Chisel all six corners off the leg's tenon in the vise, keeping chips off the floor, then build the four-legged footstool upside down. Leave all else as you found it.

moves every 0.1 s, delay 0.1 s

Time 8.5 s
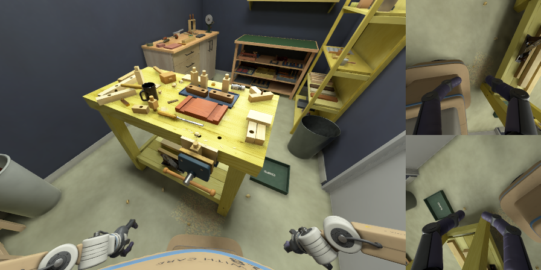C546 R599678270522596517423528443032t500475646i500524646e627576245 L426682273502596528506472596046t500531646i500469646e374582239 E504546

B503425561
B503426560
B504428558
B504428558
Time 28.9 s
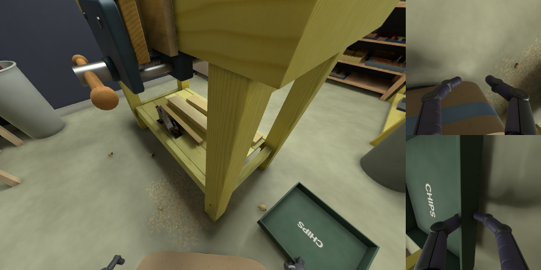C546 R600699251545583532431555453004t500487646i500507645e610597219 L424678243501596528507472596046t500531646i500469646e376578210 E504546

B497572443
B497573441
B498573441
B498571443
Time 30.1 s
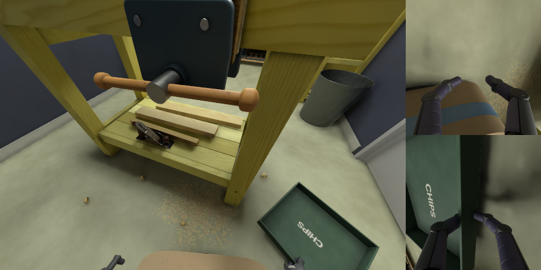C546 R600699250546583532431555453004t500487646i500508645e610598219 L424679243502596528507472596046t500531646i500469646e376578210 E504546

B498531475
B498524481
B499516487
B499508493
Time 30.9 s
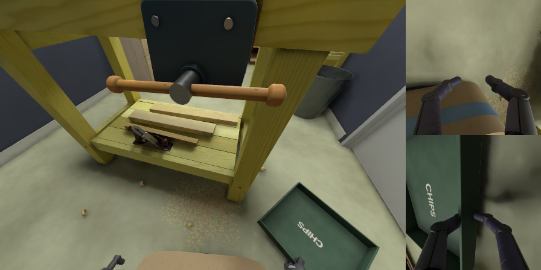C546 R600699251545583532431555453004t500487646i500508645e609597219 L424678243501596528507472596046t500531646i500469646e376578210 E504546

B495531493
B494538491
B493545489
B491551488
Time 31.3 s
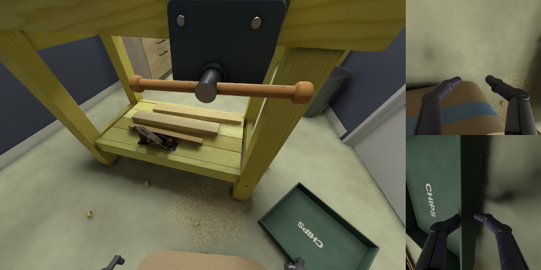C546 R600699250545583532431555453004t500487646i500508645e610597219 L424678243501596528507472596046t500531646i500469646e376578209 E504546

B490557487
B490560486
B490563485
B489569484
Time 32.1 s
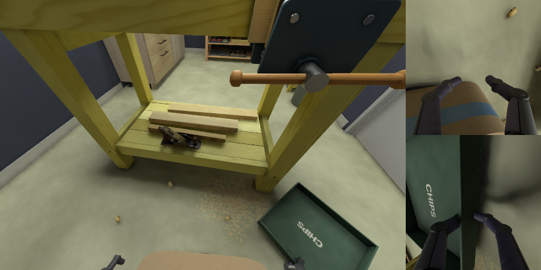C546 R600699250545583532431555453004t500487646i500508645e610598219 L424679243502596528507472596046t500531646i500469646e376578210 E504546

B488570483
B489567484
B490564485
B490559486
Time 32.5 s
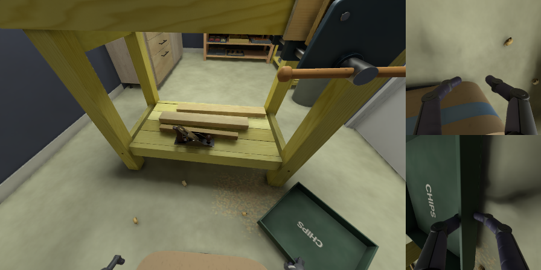C546 R600699250545583532431555453004t500487646i500508645e610598219 L424679243502596528507472596046t500531646i500469646e376578210 E504546

B491554487
Rt500529481i500469484 B492548489
B493542490
B494536492
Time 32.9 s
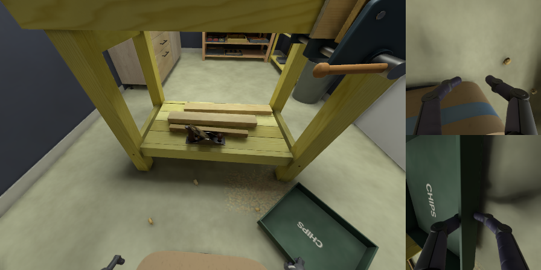C546 R600699250545583532431555453004t500487646i500508645e610598219 L424679243502596528507472596046t500531646i500469646e376578210 E504546

B495529493
B497521495
B498512497
B500506500
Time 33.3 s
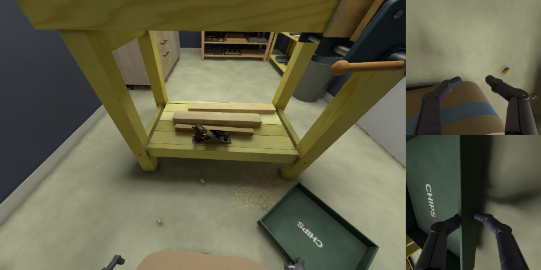C546 R600699251546583532431555453004t500488646i500508645e610598219 L424679243502596528507472596046t500531646i500469646e376578210 E504546

B507508507
B519517518
L500500500 B529528528
B536535535
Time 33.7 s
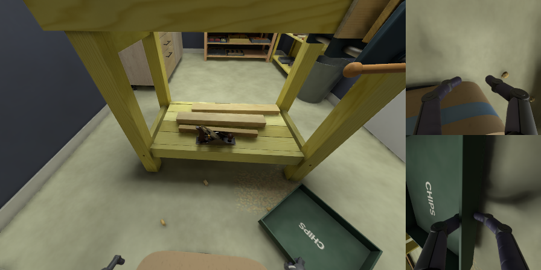C546 R600699251545583532431555453004t500488646i500508645e609598220 L424678243501596528507472596046t500531646i500469646e376579210 E504546

B537536536
B533532533
R500498499502499495500 B524524524
B514513513
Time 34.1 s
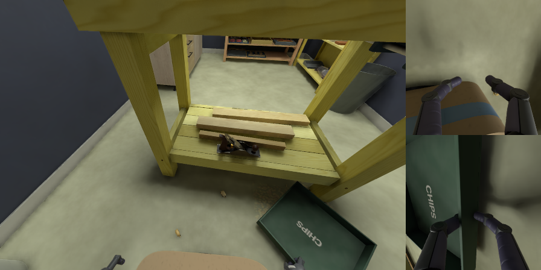C547 R600699250545583532431555453004t500488646i500508645e610597219 L424679243502596527507473596046t500531646i500469646e376578209 E504546

hold
hold
hold
hold
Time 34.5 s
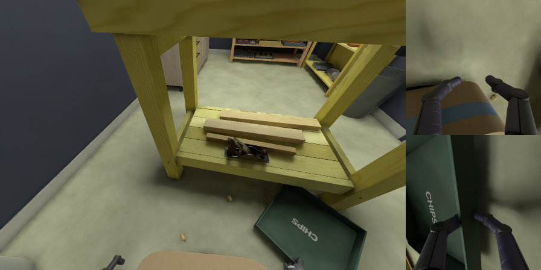C546 R600699250546583532432556452004t500488646i500508646e609598220 L424678243502596528507472596046t500531646i500469646e376578209 E504546

R501498499503502497500
hold
R500497500503500496500
R500497501503499496500
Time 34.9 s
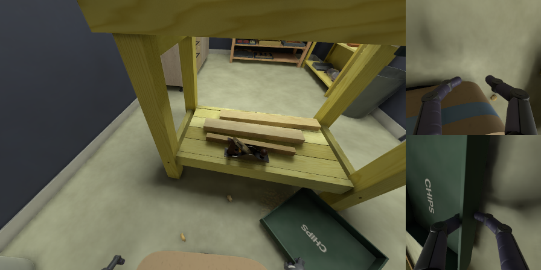C546 R600699250546583531431555453004t500488646i500509646e610598219 L424679243502596528507472596046t500531646i500469646e376578210 E504546

hold
R499496499
R499496500503498496500
R500498501503496496500
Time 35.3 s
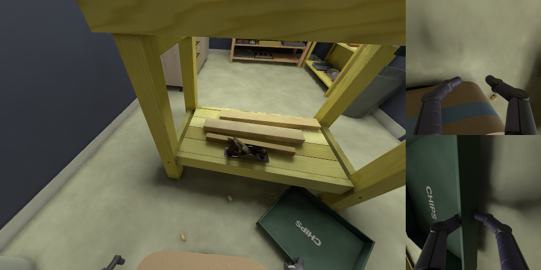C546 R600699250545583532432555453004t500488646i500509646e610597220 L424679243502596528507472596046t500531646i500469646e376578210 E504546

R500499502503492496500
R500499503502489496500
R500498504502487496500
R500498503503487496500
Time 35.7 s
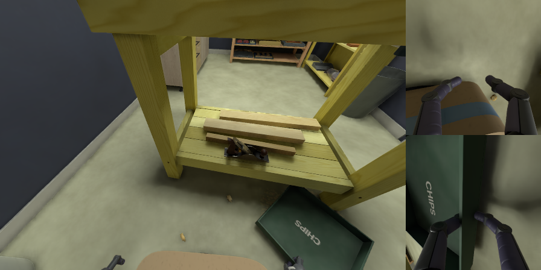C546 R599699251542583536437555445004t500488646i500509646e611597221 L424679243502596528507472596046t500531646i500469646e376578210 E504546

R501499503503487496500
R501499504503487496500
R500498503503488497500
R500498504503488497500
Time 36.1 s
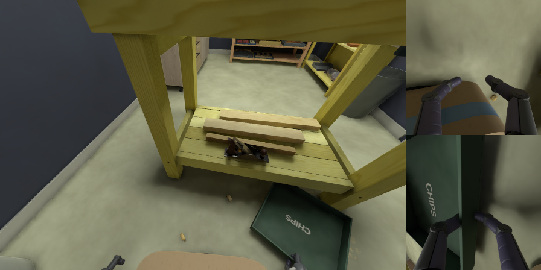C546 R599699253534583543449555434004t500488646i500509646e613595223 L424679243502596528507472596046t500531646i500469646e376578210 E504546

R500498503504487497500e504496499
R501498503504487498500
R500498504504488498500
R499498505504488498500
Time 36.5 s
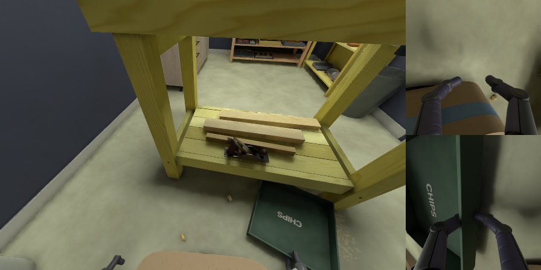C546 R599699254525584548463554425004t500488646i500509646e615594224 L424678243502596528507472596046t500531646i500469646e376578209 E504546

R500498505504487498500
R502498506504487498500
R508498509504488498500
R513498514505490498500
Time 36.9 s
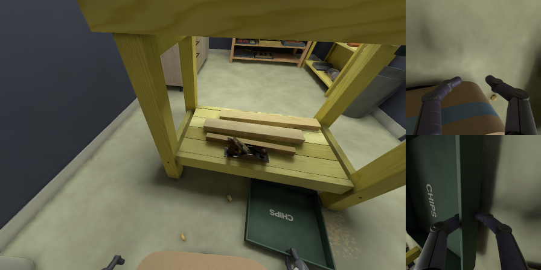C546 R598700257516584551478554419004t500488646i500509646e617592226 L424678243502596528507472596046t500531646i500469646e376578209 E504546

R517498518505493499500
R520498518504496499500
R520497518
R521497519505500499500
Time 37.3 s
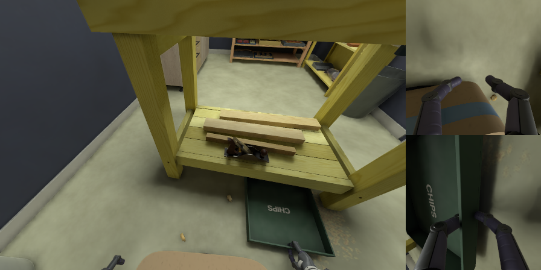C546 R605701263510585552488553416004t500488646i500509646e620589229 L424678243502596528507472596046t500531646i500469646e376578209 E504546

R521497518
R521497518505499499500
R520496518
R520496518
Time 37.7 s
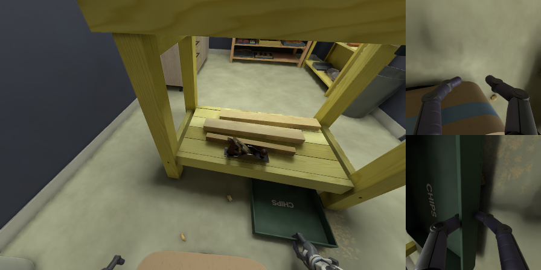C546 R614701271510585553489553416004t500488646i500509646e621587231 L424678243501596528507472596046t500531646i500469646e376578209 E504546

R520496518505500500500
R521496518
R519498517
R517500516504499499500
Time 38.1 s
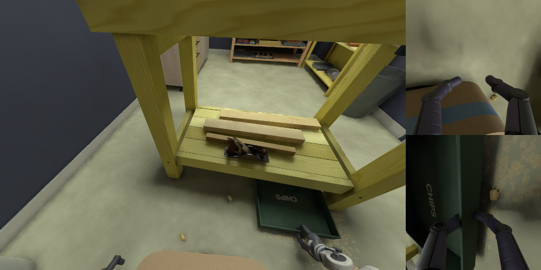C547 R623701279509585553489553416004t500488646i500509646e621586234 L424678243501596528507472596046t500531646i500469646e376578209 E504546

R512504512
R506509506504500499500
R502511502503500499500
R500509499502500499500
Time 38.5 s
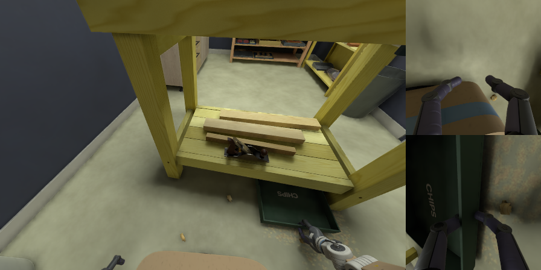C547 R628705284508585552489552416004t500488646i500509646e615591235 L424678243501596528507472596046t500531646i500469646e376578209 E504546

R500504500502500500500
R500500500500501500500
R500497501499501500500
R499497500498500500500
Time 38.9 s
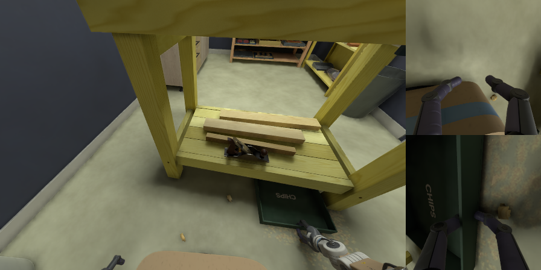C547 R628709284508588547489548413004t500489645i500509646e608595235 L424678243501596528507472596046t500531646i500469646e376578209 E504546

R500497500499500499500
R501497500500500499500
R500498499500500500500
hold
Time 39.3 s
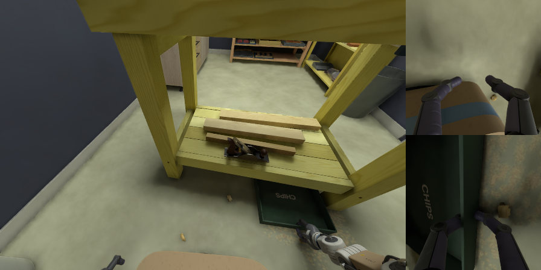C547 R628709284507590543488543411003t500490645i500509646e609593238 L424678243502596528507472596046t500531646i500469646e376578209 E504546

hold
hold
R500497500502500499500
hold
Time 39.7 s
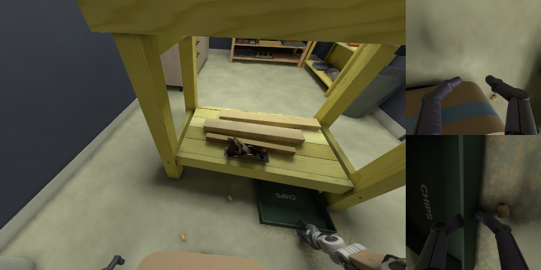C546 R628709284507591542488542410002t500490645i500509647e609593238 L424678243502596528507472596046t500531646i500469646e376578209 E504546

hold
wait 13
Rt500526483i500467481
hold
hold
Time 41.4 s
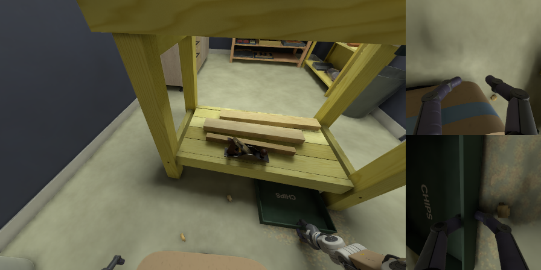C547 R628709284507590542488543410002t500490645i500509647e610593238 L424678243502596528507472596046t500531646i500469646e376578209 E504546

hold
hold
hold
hold
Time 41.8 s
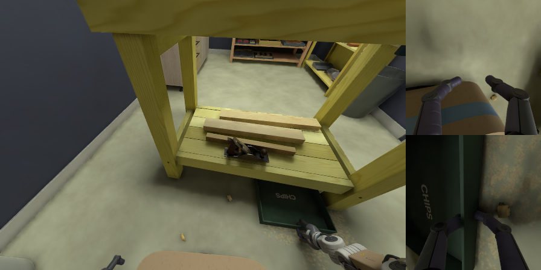C547 R628709284507590542488543410002t500490645i500509647e609593238 L424678243502596528507472596046t500531646i500469646e376578209 E504546

hold
hold
hold
hold
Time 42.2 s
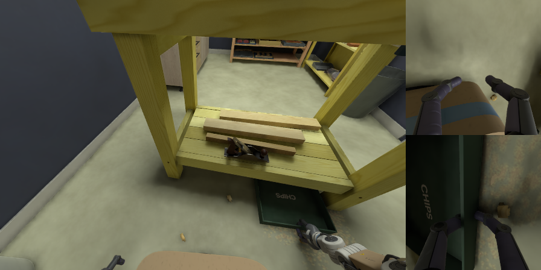C547 R628709284507590542488543410002t500490645i500509647e609593238 L424678243502596528507472596046t500531646i500469646e376578209 E504546

hold
hold
hold
hold
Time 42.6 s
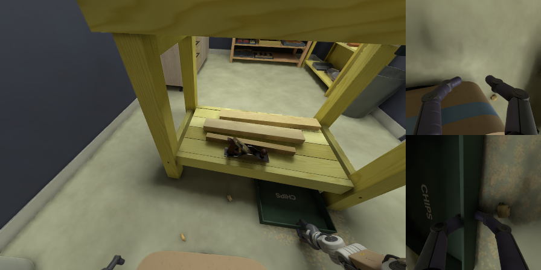C547 R628709284507590542488543410002t500490645i500509647e609593238 L424678243502596528507472596046t500531646i500469646e376578209 E504546

hold
hold
hold
hold
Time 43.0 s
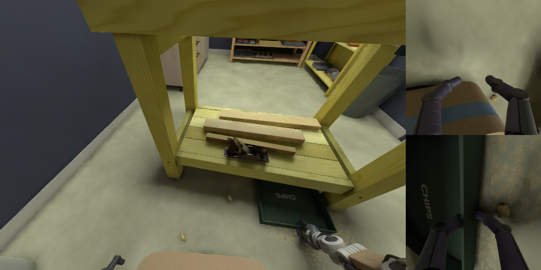C547 R628709284507590542488543410002t500490645i500509647e609593238 L424678243502596528507472596046t500531646i500469646e376578209 E504546

hold
hold
hold
hold
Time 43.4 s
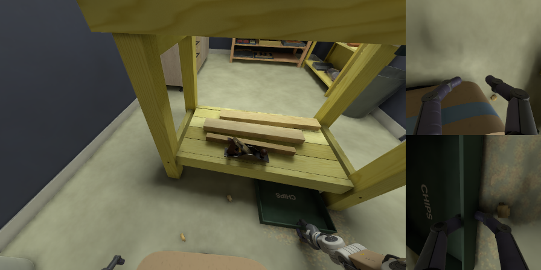C547 R628709284507590542488543410002t500490645i500509647e609593238 L424678243502596528507472596046t500531646i500469646e376578209 E504546

hold
hold
hold
Rt500526484i500466480
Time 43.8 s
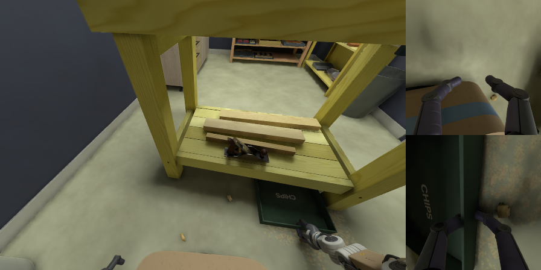C547 R628709284507590542488543410002t500490645i500509647e609593238 L424678243502596528507472596046t500531646i500469646e376578209 E504546

hold
hold
hold
hold
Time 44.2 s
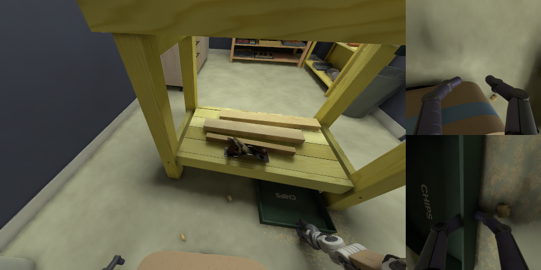C547 R628709284507590542488543410002t500490645i500508647e609593238 L424678243502596528507472596046t500531646i500469646e376578209 E504546

hold
hold
hold
hold
hold
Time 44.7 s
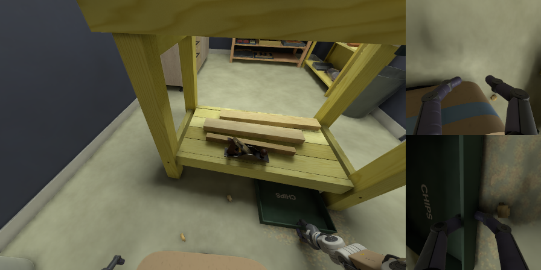C547 R628709284507590542488543410002t500490645i500508647e609593238 L424678243502596528507472596046t500531646i500469646e376578209 E504546

R500499500t500523486i500469482
R500502500498500502500t500511495i500485494e478512498
Rt500499500i500501500e479511498
R499500500t500497500i500503501e494504499
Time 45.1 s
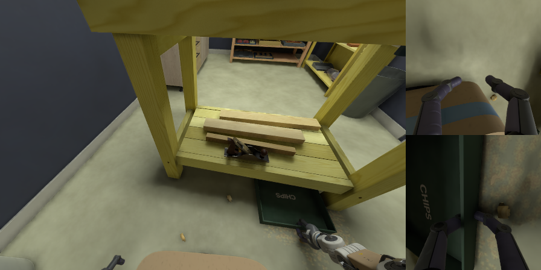C546 R629710284506591540488541410002t500489645i500508646e606595238 L424679243502596528507472596046t500531646i500469646e376578210 E504546

R499493500t500496500i500506501e522487504
R499484499t500488500i500516501e538474508
R500474498i500516499
R499468498t500493501i500511500
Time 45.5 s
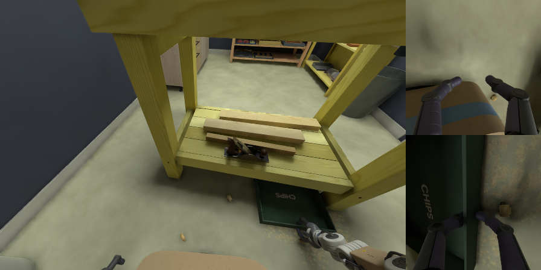C546 R628707285506591540487541410014t500484645i500514647e613590240 L424679243502596528507472596046t500531646i500469646e376578209 E504546

R497464497i500504500
R492463494499499501500i500499500
R481467485497498501500
R469472476496497501500
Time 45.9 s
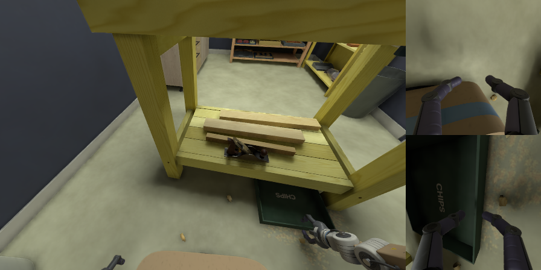C546 R627693283506591540488540409031t500477646i500524647e629574240 L424679243502596528507472596046t500531646i500469646e376578209 E504546

R463477471495497502500
R461478470495497502500
R460479469495497501500
R461479470495497501500
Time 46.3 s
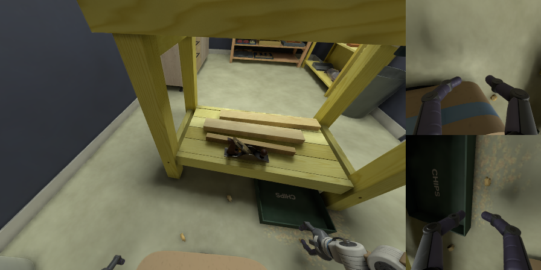C546 R613683272504594534491534406030t500477646i500523647e635566236 L424679243502596528507472596046t500531646i500469646e376578209 E504546

R467482475496497501500e502496501
R475486481497498501500
R486492489
R495497496
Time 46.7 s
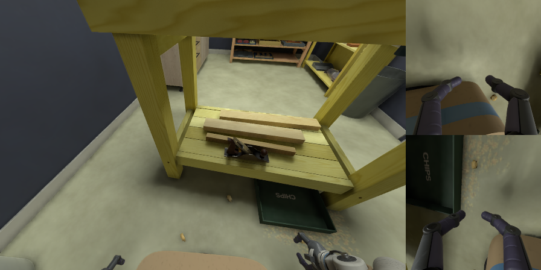C546 R599675261502596529494529404030t500477646i500523646e637564236 L424678243502596528507472596046t500531646i500469646e376578209 E504546

hold
hold
hold
R500497500 L500498500
R500495501e500496497 L500495500e500496500
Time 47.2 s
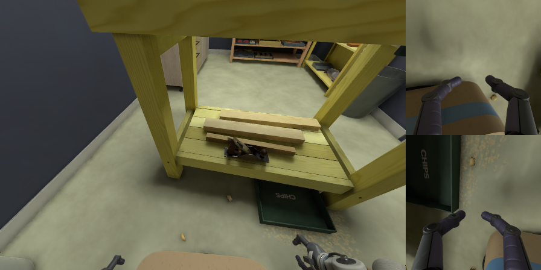C546 R598675260502596528494528404030t500477646i500523646e637564236 L424678243502596528507472596046t500531646i500469646e376578210 E504546

R501491501e500493494 L500491501e500492499
R501488500e500490494 L500488501e500489499
R500485500e499487494 L500485500e500487499
R500482500e499484494 L500482500501500500500e500484499
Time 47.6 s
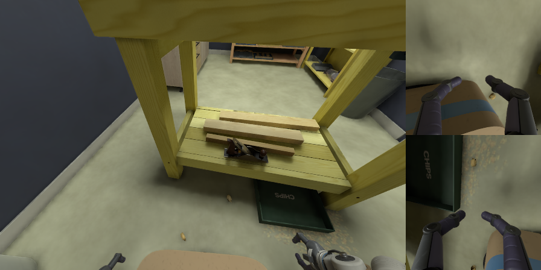C546 R598675262502596528494528404030t500477646i500523646e637564235 L424678245502596528507472596046t500531646i500469646e376579210 E504546

R500478500e499481494 L500479500e500481499
R500476500e499480494 L500477500e499479499
R499473500e500478493 L500473500e498477499
R499474499e500478494 L500474500e498477500
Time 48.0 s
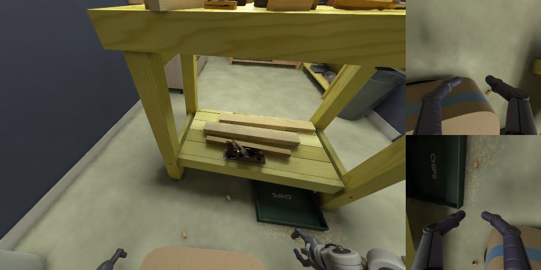C546 R598675265502596528494528404030t500477646i500523646e637565235 L424679248502596529507471596046t500531646i500469646e376579213 E504546

R500475500e499478496 L500475500e498478500
R500478500e499480497 L500478500e499480499
R500479500e499481497 L500480499e500481499
R500478500e499480496 L500479499e500480499
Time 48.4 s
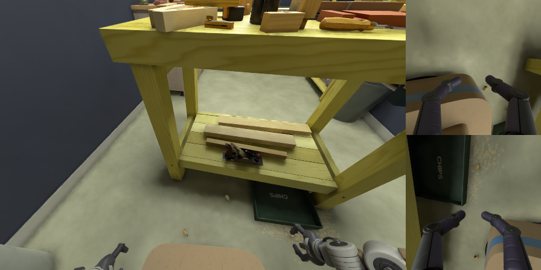C546 R598674269502596528494528404030t500477646i500523646e637565236 L425678252502596529507471596046t500531646i500469646e375579216 E504546

R500478499e499480496 L500478499e500479500
R500479499e498481497 L500479499e500480500
R500478500e498480498 L500478500e500480499
R500479500e498481498 L500479500e500480499
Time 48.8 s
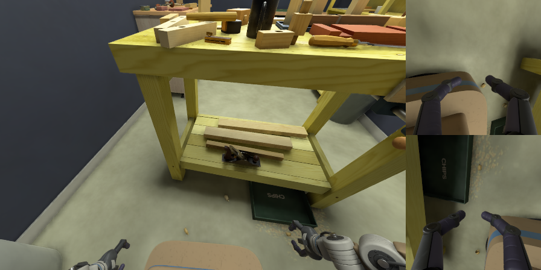C546 R599674272502596528494528404030t500477646i500523646e637566238 L425678255502596529507471596046t500531646i500469646e376580219 E504546

R500478499e499480497 L500478500e500480500
R500478499e499480497 L500478500e500480500
R500479499e499481498 L500479499e500481499
R500479500e499481497 L500479499e500480500
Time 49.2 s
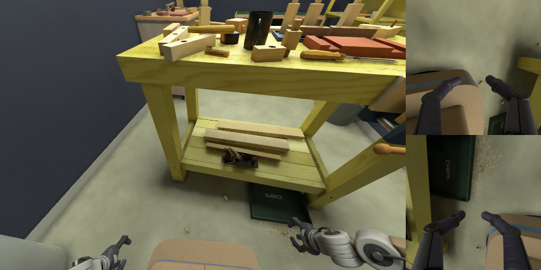C546 R599674275502596528494528404030t500477646i500523646e637566239 L425678258502596529507471596046t500531646i500469646e376580221 E504546

R500479500e498481497 L500479499e500480500
R500479500e498481498 L500480499e500480500
R500479499e498481498 L500480499e500480499
R500479499e498481498 L500479500e500480499
